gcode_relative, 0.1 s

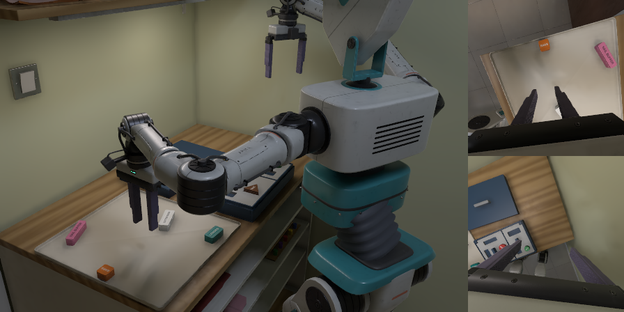R 540 -119 1147, 0 0 -100, 0 -100 0, 128. L 233 538 901, 0 -1 -100, 92 40 0, 46. Base. Camera -667 833 1523, 77 -48 -42, -52 -85 2

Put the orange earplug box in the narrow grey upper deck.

T2 G91 G1 X-6.7 Y22.5 Z-0.1 A0.0 B0.0 C0.9 S45.9
